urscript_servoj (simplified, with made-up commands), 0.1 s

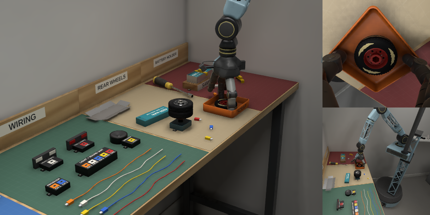R joints -47 48 7 114 -15 19 64, 415 465 30, 0 0 -100, 100 3 0, 108, tips 0 -70 176, 30 118 163, 0 62 178, -30 120 161. Torso joints 637. Base. Camera -1209 875 712, 92 -10 -39, -11 -99 -2
servoj([-0.8205, 0.8380, 0.1183, 1.9855, -0.2685, 0.3341, 1.1252])
rq_move(74)
set_thumb([0.000, -0.070, 0.176])
set_index([0.030, 0.118, 0.163])
set_middle([0.000, 0.062, 0.178])
set_ring([-0.030, 0.120, 0.161])
set_torso([0.637])
set_base([0.000, 0.000, 0.0000])

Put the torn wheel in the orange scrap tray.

servoj([-0.8206, 0.8370, 0.1184, 1.9866, -0.2684, 0.3340, 1.1253])
rq_move(76)
set_thumb([0.000, -0.068, 0.176])
set_index([0.030, 0.126, 0.156])
set_ring([-0.030, 0.125, 0.157])
set_base([0.000, 0.000, 0.0002])
